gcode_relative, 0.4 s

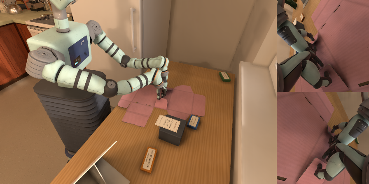R 570 69 804, 11 -37 -92, 42 86 -29, 10, tips 15 22 91, 15 54 92, 5 36 62. L 581 175 803, 17 34 -92, -23 93 30, 11, tips 16 -22 91, 15 -54 92, 5 -36 62. Base. Camera 621 -710 1497, -20 75 -63, 97 24 -2

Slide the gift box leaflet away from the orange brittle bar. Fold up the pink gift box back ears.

T1 G91 G1 X-47.8 Y-31.9 Z49.3 A8.1 B-3.5 C2.3 S11.6
T2 G91 G1 X-40.3 Y41.7 Z48.9 A-8.3 B-1.4 C-1.8 S12.4
T2 M100 (thumb) -1.4 -0.2 -0.1
